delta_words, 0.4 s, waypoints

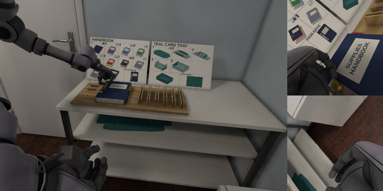R -88 307 265, 15 23 96, 33 91 -27, 16, tips 15 31 124, 22 62 125, 5 62 125, -12 63 122, -31 63 109. L -203 435 917, 0 100 -1, -59 -1 -81, 13, tips 16 -27 108, 23 -65 110, 5 -44 74, -11 -40 66, -27 -38 59. Base. Camera 491, 2 48 88, 100 -5 0

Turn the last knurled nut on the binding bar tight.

R right 0 open 1t500500500i500501500m500500501r500500500l500500500 L left 2 near 1 tipaway 1 ccw 50 close 1t500500500i500500500m500500500r500500500l500500500 B500500500
